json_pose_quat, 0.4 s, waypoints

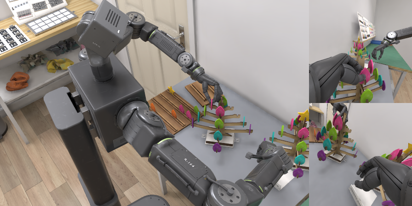R 448 -323 142, -10 27 -96, 78 62 10, 14, tips 10 28 104, 18 54 105, 4 54 105, -10 61 102, -23 63 92. L 441 -44 220, -38 -62 -68, -75 64 -16, 0, tips 13 -35 104, 18 -48 106, 4 -47 105, -11 -61 102, -23 -63 92. Base. Camera -123 -820 1139, 27 68 -69, 87 -48 -13
{"right": {"position": [0.448, -0.323, 0.142], "rotation": [0.103, -0.424, -0.894, -0.104], "gripper": 0.014, "thumb": [0.010, 0.028, 0.104], "index": [0.018, 0.054, 0.105], "middle": [0.004, 0.054, 0.105], "ring": [-0.010, 0.061, 0.102], "little": [-0.023, 0.063, 0.092]}, "left": {"position": [0.441, -0.044, 0.220], "rotation": [0.322, 0.356, -0.846, 0.233], "gripper": 0.000, "thumb": [0.013, -0.035, 0.104], "index": [0.018, -0.048, 0.106], "middle": [0.004, -0.047, 0.105], "ring": [-0.011, -0.061, 0.102], "little": [-0.023, -0.063, 0.092]}, "base": [0.000, 0.000, 0.000]}

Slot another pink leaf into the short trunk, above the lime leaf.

{"right": {"rotation": [0.103, -0.424, -0.894, -0.103], "thumb": [0.010, 0.027, 0.104], "middle": [0.004, 0.055, 0.105]}, "left": {"gripper": 0.019, "thumb": [0.011, -0.022, 0.102], "index": [0.017, -0.054, 0.106], "middle": [0.005, -0.054, 0.104], "ring": [-0.010, -0.062, 0.102], "little": [-0.023, -0.064, 0.092]}}
